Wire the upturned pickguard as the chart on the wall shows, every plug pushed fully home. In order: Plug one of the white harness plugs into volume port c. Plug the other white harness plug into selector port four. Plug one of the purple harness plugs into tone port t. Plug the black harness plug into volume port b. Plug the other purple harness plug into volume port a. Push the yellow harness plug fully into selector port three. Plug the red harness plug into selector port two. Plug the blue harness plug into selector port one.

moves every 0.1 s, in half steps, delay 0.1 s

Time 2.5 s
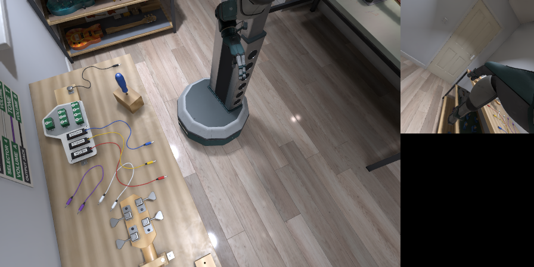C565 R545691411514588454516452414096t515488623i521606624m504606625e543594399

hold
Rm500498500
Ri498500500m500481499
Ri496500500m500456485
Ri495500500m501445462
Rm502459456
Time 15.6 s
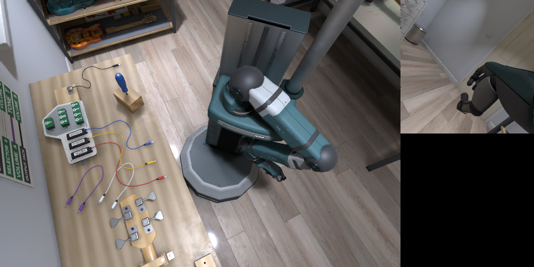C565 R598777317535588467563452439012t517527607i517566608m506543574e601677309

hold
hold
hold
R501500499t500499500i500501500 B500500500
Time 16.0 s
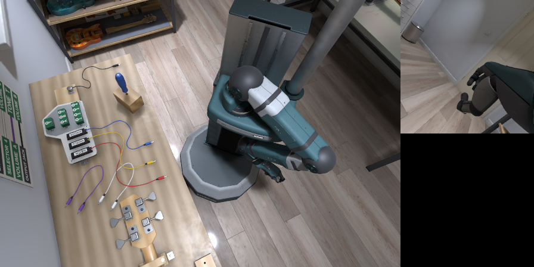C565 R598777317535588467563452439012t517527607i517566608m506543574e601677309

R513496485499500499500
R526492469497502497500
R536486457499502496500
R541478447499504496500
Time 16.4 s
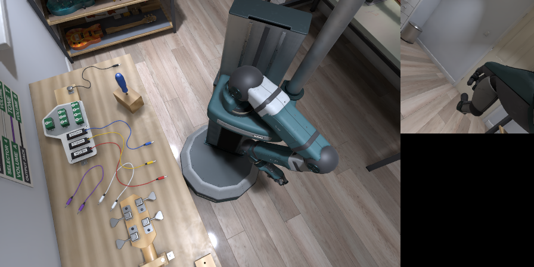C565 R603775311536587466561450438014t517527607i517567608m506543574e601672308

R544470433499506496500
R546462423502508496500
R540454417503510494500
R533448416504512496500
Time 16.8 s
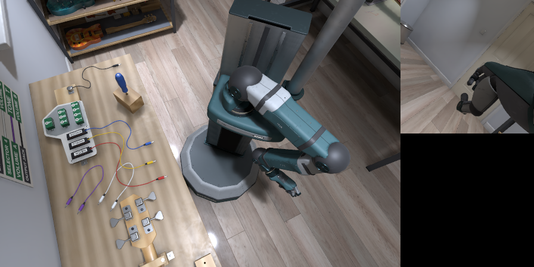C565 R613767295537586464556449435014t517527607i517567608m506543574e600656304

R525442416504514496500
R516438415506514494500
R506434417507516496500
R496432418507516496500
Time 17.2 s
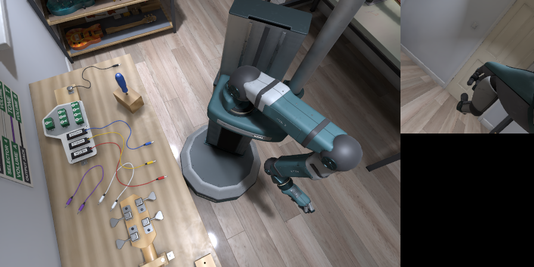C565 R617754277536586464546450427014t517527607i517567608m506543574e593636300

R488430420509518495500
R479428423509518495500
R469428427509520495500
R462428431509520495500
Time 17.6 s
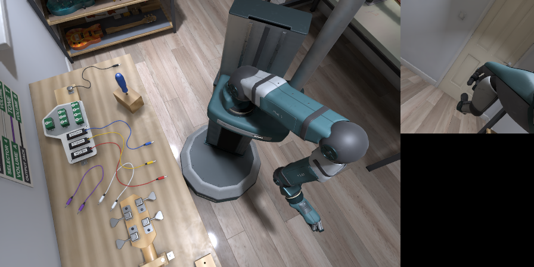C565 R614739260535587465533454418014t517527607i517567608m506543574e582618301

R455428435509522495500
R446428441509522492500
R440430446509522492500
R435434449510524493500
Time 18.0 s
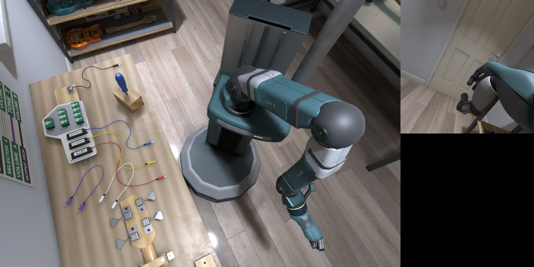C565 R603723247534588466517459411014t517527607i517567608m506543574e570603304

R429436455509524492500
R423436460509524492500
R419440464509524492500
R416444470507526490500
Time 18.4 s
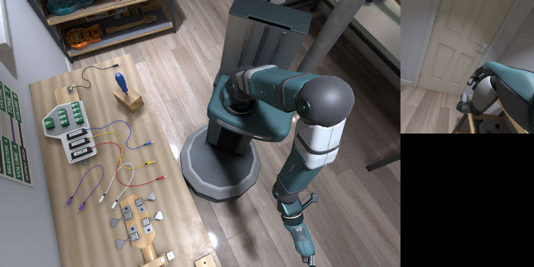C565 R587709238534588466497465406014t517527607i517567608m506543574e558591311

R413446475507526490500
R410448478507526490500
R408452482507526490500
R407456487506528489500
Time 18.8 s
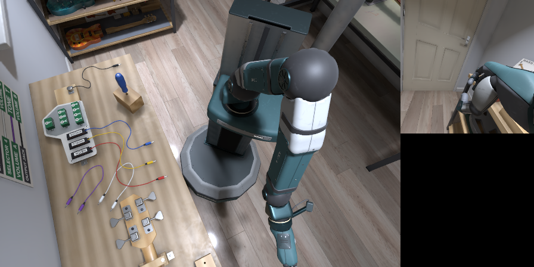C565 R569698234534587464476471407014t517527607i517567608m506543574e549584319

R405458491506528489500
R404460495506528489500
R402464499503528489500
R402466502503528489500
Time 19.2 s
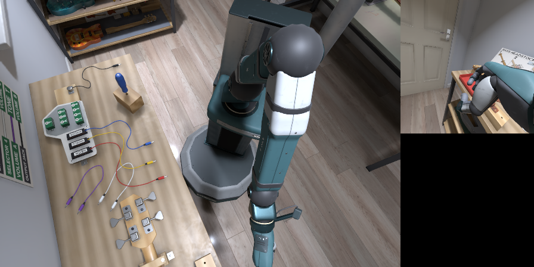C565 R549689232534585460454478414014t517527607i517567608m506543574e541579327

R402470505503530489500
R401472509502530487500
R401476512502530487500
R401478512500530489500
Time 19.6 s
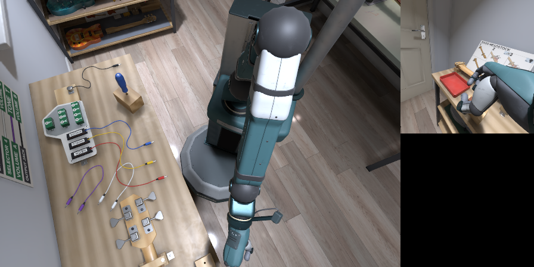C565 R529683234533582454434485426014t517527607i517567608m506543574e536576334

R401480515500530489500
R402482519500530489500
R400484523499530490500
R400486523499530490500
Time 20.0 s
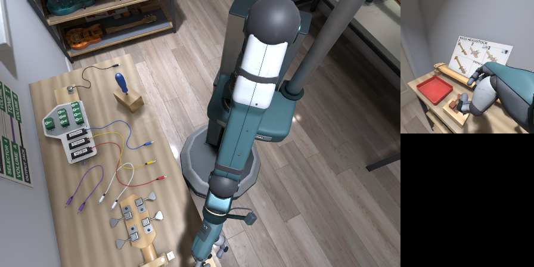C565 R508679237529579447419492443014t517527607i517567608m506543574e532575338

R400490526497530489500
R400492529496530490500
R400494532496530490500
R402498533495530491500
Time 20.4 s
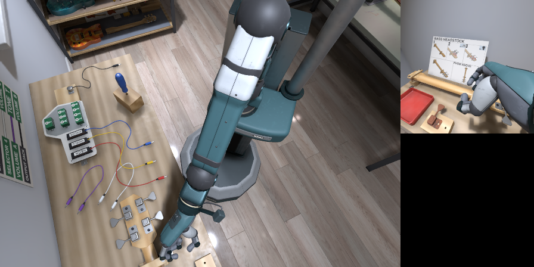C565 R487676242523576439407498462014t517527607i517567608m506543574e528574340

R403500537495530491500
R404502539495530491500
R404502542493530493500
R406504543493530493500
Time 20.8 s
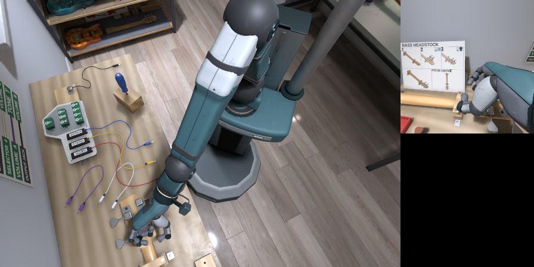C565 R467676250514571431401504484014t517527607i517567608m506543574e523575341

R407508547493528493500
R407510550492528494500
R408512552492528494500
R410516556492528494500
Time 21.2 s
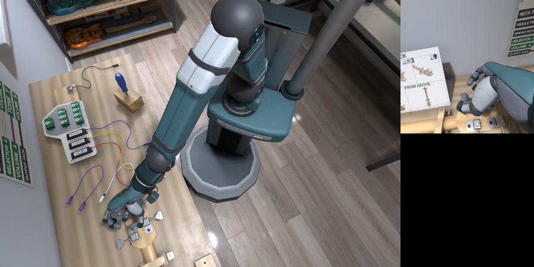C565 R448678259503566425401510504014t517527607i517567608m506543574e516577341

R411516557492528494500
R414518560490528496500
R417520563490528496500
R421520565490526496500
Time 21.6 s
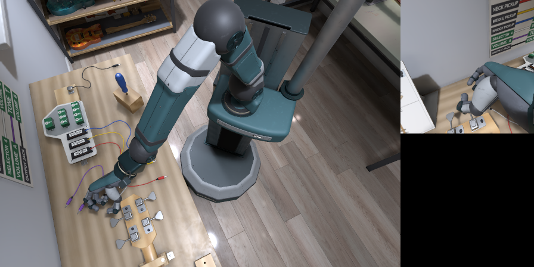C565 R429681271490561421404515524014t517527607i517567608m506543574e508580341

R429522562492524497500
R438522557493520498500
R446518551493518498500
R455516546494516500500
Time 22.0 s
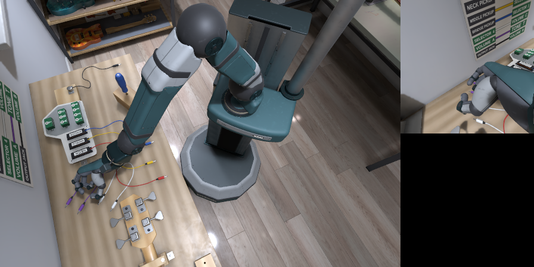C565 R415686282479556420409519537014t517527607i517567608m506543574e500584342

R472510529
hold
R498500504500502500500
hold
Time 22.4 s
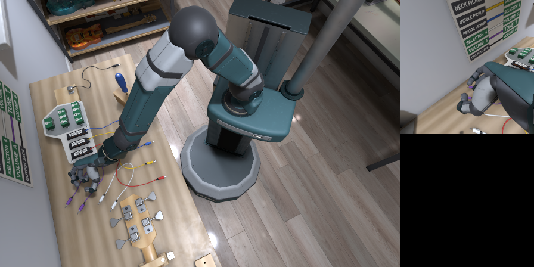C565 R412687286476555420411520541014t517527607i517567608m506543574e498585343

hold
R500502500506496503500
R499508499513492505500
R499526499517488503500
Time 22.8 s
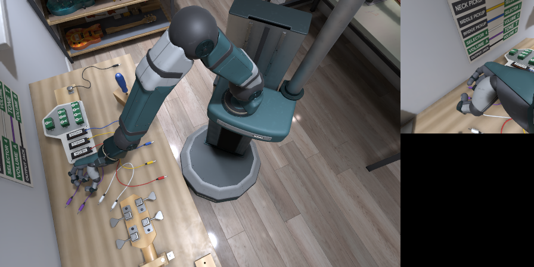C565 R411688286477558422409517539014t517527607i517567608m506543574e498585343

R499546499517488503500
R500562497518486505500
R500570497518486505500
R500574500518486505500
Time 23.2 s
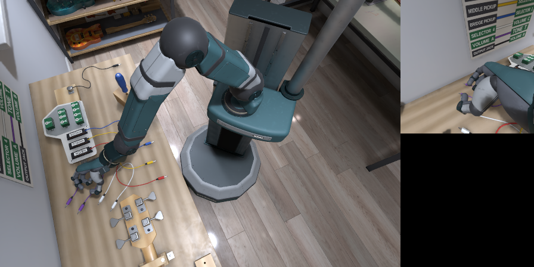C565 R411701286483568429405509531014t517527607i517567608m506543574e491591339

R500576500518486505500
R499572499517488503500
R499566499514488503500
R500556500511490503500
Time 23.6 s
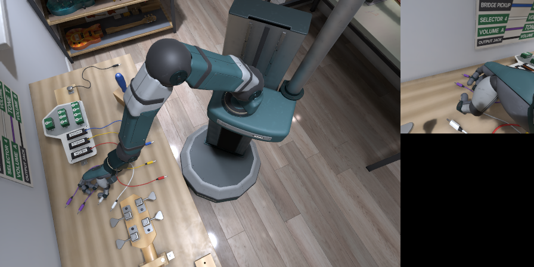C565 R411717286487576437403502523014t517527607i517567608m506543574e483601335

R501550501510492502500
R500540500507494502500
R500532500504496502500
R500518500
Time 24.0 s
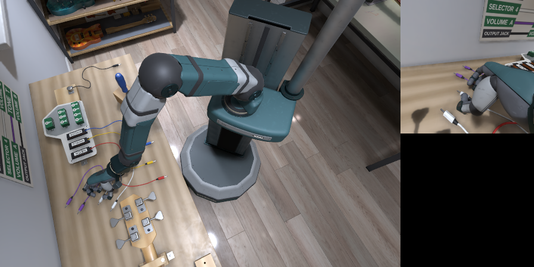C565 R412726286489580440402500518014t517527607i517567608m506543574e479607333

hold
hold
hold
R499502501
R497506500
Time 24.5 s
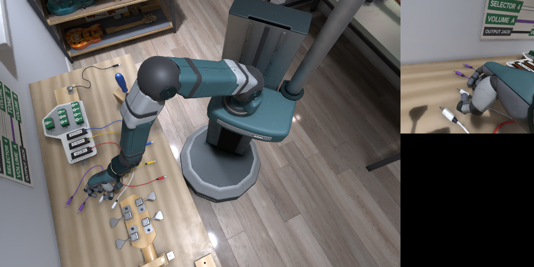C565 R412727286489580441402500518014t517527607i517567608m506543574e479608333

R497508500
R500510500
R500510500
R500510500
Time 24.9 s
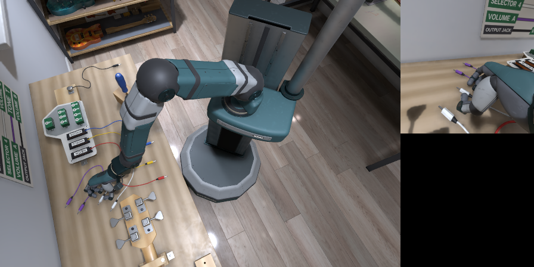C565 R411729286489580441402500518014t517527607i517567608m506543574e478609332

R500510500
R499508501
R499508501
R500510500
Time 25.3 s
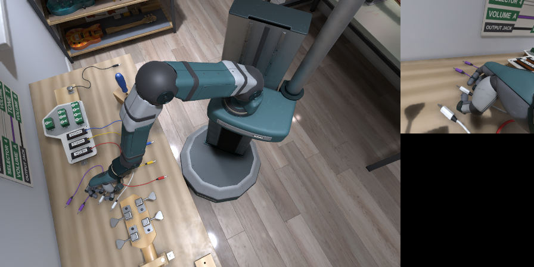C565 R411731286489580440402500518014t518527606i517567608m506543574e477611332

R500512500
R500500500
hold
Rt499499500
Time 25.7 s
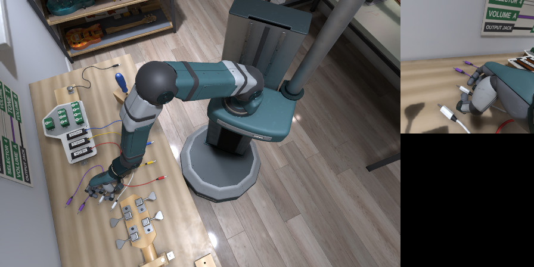C565 R411731286489580441402500518014t518527606i518568607m506543574e477611332

hold
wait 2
Rt500504500i500495500
R503500500
Rt500504500i500495500
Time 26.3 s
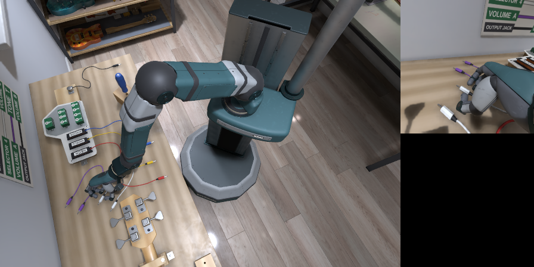C565 R411731286489580441402500518012t518528606i518565608m506543574e477611332

Rt500503500i501495500
Ri501495500
Rt500502500i501495500
Rt500503500i500495500
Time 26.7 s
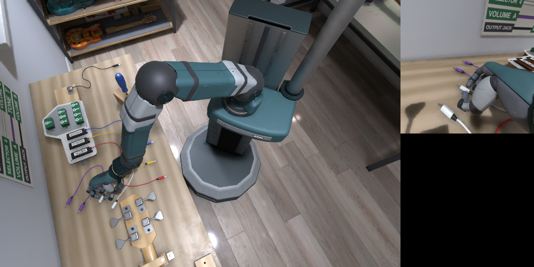C565 R412731286489580441402500518005t518531606i519559608m506543574e477611332

Rt500503500i500495500
Ri500498500
R500502500t500501499i500498498m500500499
Rt500504497i501495496m500500497
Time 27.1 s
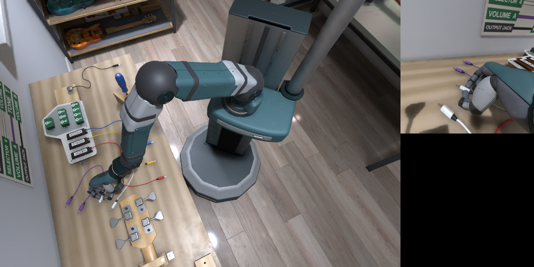C565 R411731286489580440402500518001t518533606i518556608m506543574e477611332

Rt501507496i502493495
Rm500500497
Rt501506498i501493497m500500497
Rt500503499i500495498m500500497
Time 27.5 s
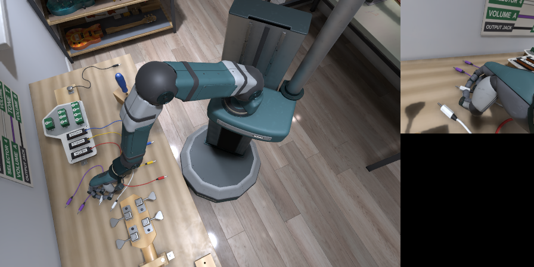C565 R411731286489580441402500518000t518535605i520556607m506543571e477611332

Rt500502500i500496499m500500497
Rm500500497
Rm500500497
R500500500t501503498i501495497m500500497
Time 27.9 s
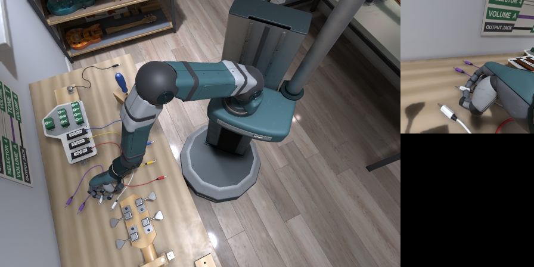C565 R411731286489580441402500518000t518535606i519556608m506544567e477611332

R499492501t501508496i502491495m500501498
R496480507
R490470515503500503500i501490495m500501499
R487466524507500504500t501509496m500501499
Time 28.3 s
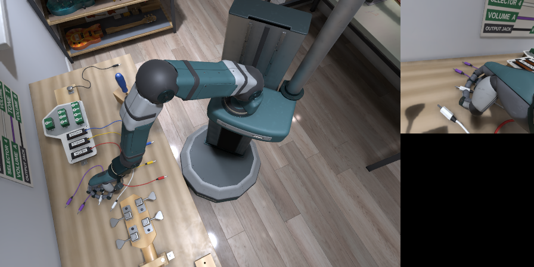C565 R411728287488580441402499518000t518535606i520555608m506544564e478608333

R481468532512494510500
R474468539519490515500m500500499
R469470546524488516500
R468472550525488518500
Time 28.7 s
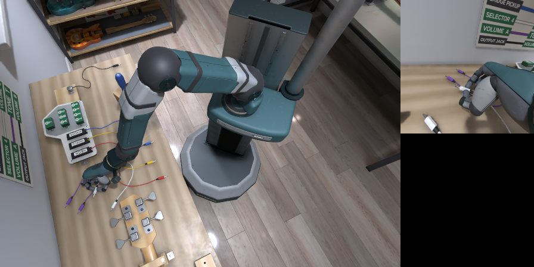C565 R406721295484585449401489512000t517535606i519555608m506545563e480603339

R465474553526488519500
R465478556528488518500t502511495i503489493
R465478556528488518500t502513494i503487492
R465480556528488518500t502515492i503486490
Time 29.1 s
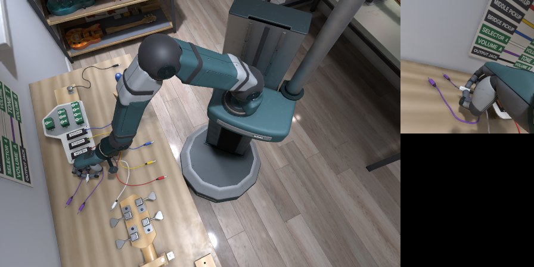C565 R398716307476591465403475499000t517535606i519555608m506545563e479600344

R465482556529490516500t503516491i504484489
R465482556529490516500t503518490i504482487
R463484557529490516500t503519489i504482486
R465486556531490515500
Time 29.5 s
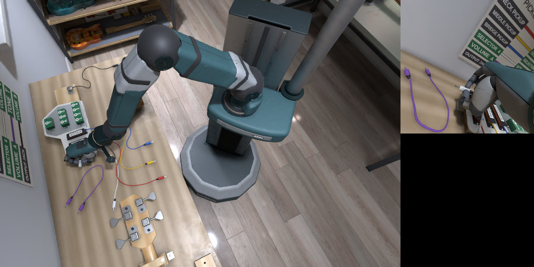C565 R390712319467593483408464485000t518535606i519555609m506545563e479600350

R465486556531490515500
R465486556531490515500
R466488554532492513500
R465490556532492513500
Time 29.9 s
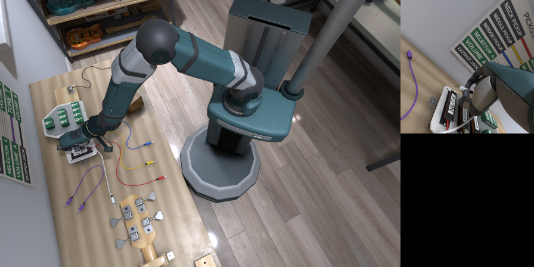C565 R382709332457590502414460469000t518535606i519555609m506545563e477600354

R466492554534492512500
R468492553532492511500
R468490553532492511500
R468492553532492511500
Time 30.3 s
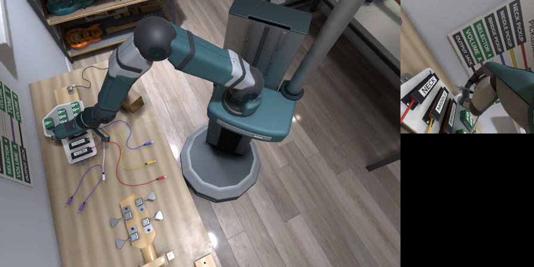C565 R374707344449583520420462453000t518535606i519555609m506545563e475602358

R469494552532492511500
R469494552532492511500
R469496549534492509500t503517490i504483487
R469498549534494509500
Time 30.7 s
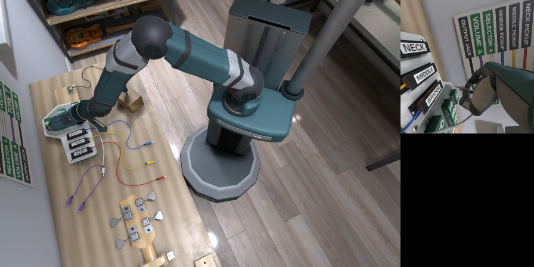C565 R366705355441572536426469440000t518535606i519555609m506545563e472605361

R472498546534494509500t502518489
R474500545535494508500t502516491i503485490
R475502543534494506500t502513493i503487492m500501499
R476504539532494508500t501510495i502490494
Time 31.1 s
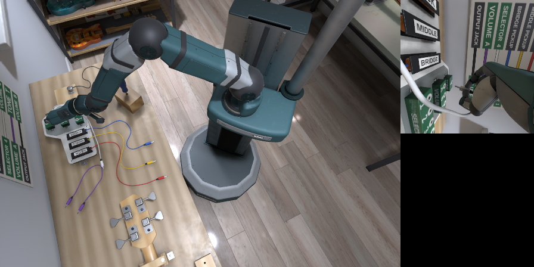C565 R360704366434557550431482429000t517535606i519555609m506545563e469610365

R479506533531494506500
R482508528528494506500
R488512520521496505500m500499501
R491514514514498503500
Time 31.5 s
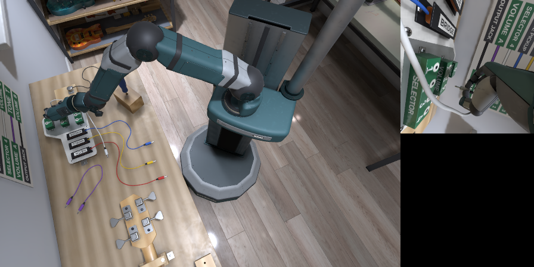C565 R355705373429542557435495424000t517535606i519555609m506546562e466614366

R496510510
R498504504503500500500
hold
hold
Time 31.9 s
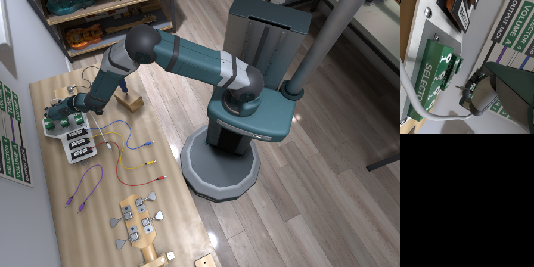C565 R354707375429538559436498423000t517535606i519555609m506545563e466616367

hold
hold
hold
hold
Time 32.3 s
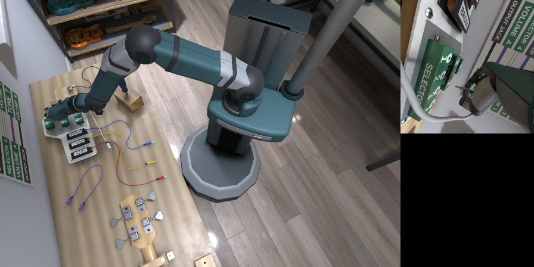C565 R354707375429538559436498423000t517535606i519555609m506545563e466616367

hold
hold
hold
hold
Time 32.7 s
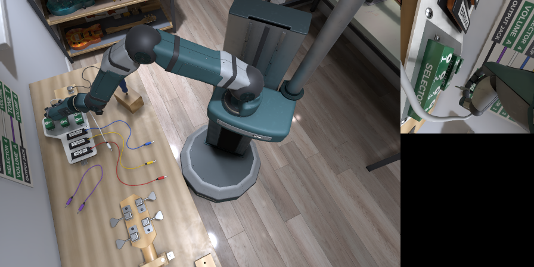C565 R354707375429538559436498423000t517535606i519555609m506545563e466616367

hold
R500500500496502496500
R501500501492504494500
R501502501490504493500
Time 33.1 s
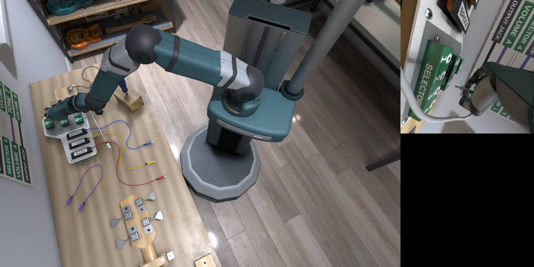C565 R354707375430541558435498424000t517535606i519555609m506545563e466615367

R501504499490504493500
R500506500490504493500
R500506500492504494500
R500508500494502494500
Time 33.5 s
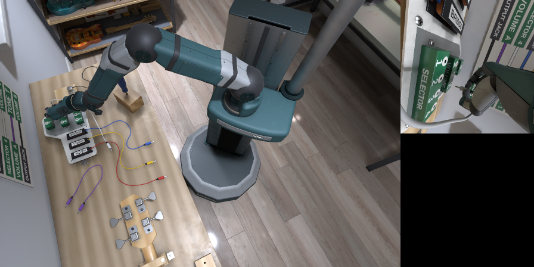C565 R355709375434549557433496426000t517535606i519555609m506545563e466615367

R501510499496502496500
R500508500
R500506500
R500504500
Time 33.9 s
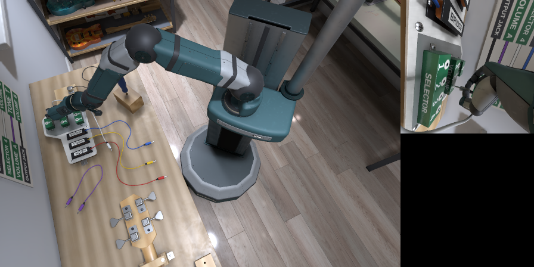C565 R355711375436552557432496427000t517535606i519555609m506545563e466616367

R500504500
R500504500
R500506500
hold
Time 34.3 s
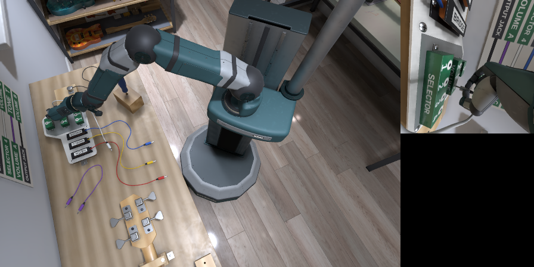C565 R355712375436551557432496427000t517535606i519555609m506545563e465617367

Rt502511495i502489493
Rt502513494i503487492
Rt502515492i502485490
Rt503517490i502483488
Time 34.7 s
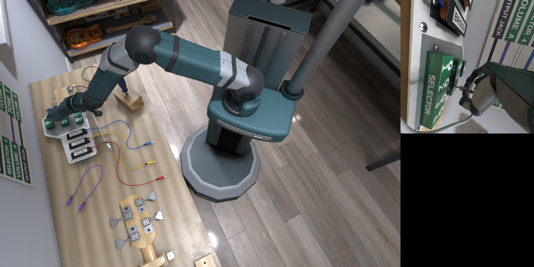C565 R355712375436551556432495427000t517535606i520555609m506545563e465617367

Rt503515491i503485489
Rt503511494i502488492m500501499
R500504500t503511495i503489493
R503508500i502489493
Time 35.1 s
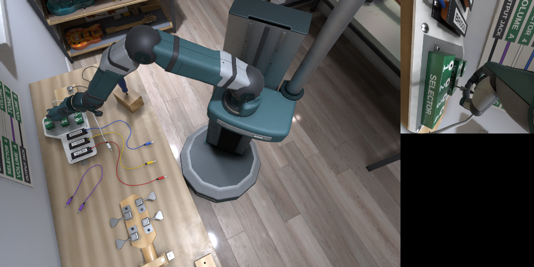C565 R355712375436551557432496427000t517535606i519555609m506545562e465617367

R503510500t503513493i503487492
R503514500t503515492i503486490m500499501
R501514501t503516491i504484489
R501514501t503518489i504482487
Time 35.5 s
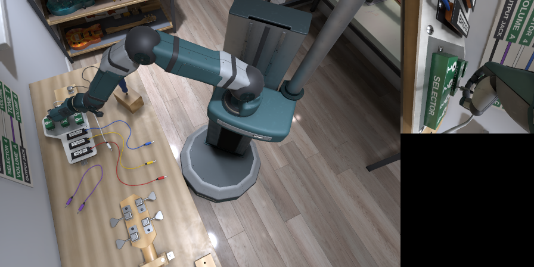C565 R355713375435551557432495427000t517535606i519555609m506545562e465618367

R504516502t504520488i505481486
R504518502
R503520503
R501520501
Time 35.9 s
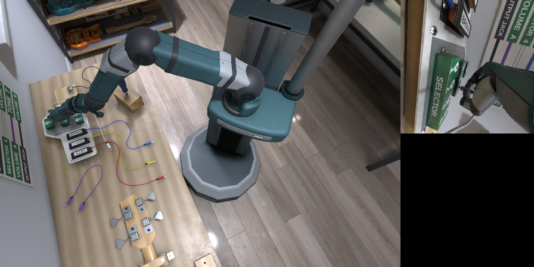C565 R355714375435551557432495427000t516536606i518555609m506545563e464618367

R503520500
R504514502
hold
hold
